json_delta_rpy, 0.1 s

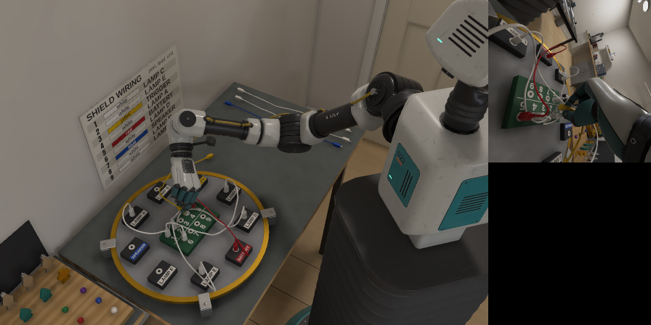R 503 -295 132, 41 30 -86, -31 94 18, 0, tips 15 37 125, 16 57 126, 6 45 62, -11 43 56, -22 42 51. Base. Camera 525 516 1142, -17 -67 -72, -97 24 0

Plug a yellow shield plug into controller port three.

{"arm": {"position": {"x": 0.1, "y": -2.2, "z": 0.8}, "rotation": {"roll": 0.2, "pitch": -3.5, "yaw": 1.9}}}
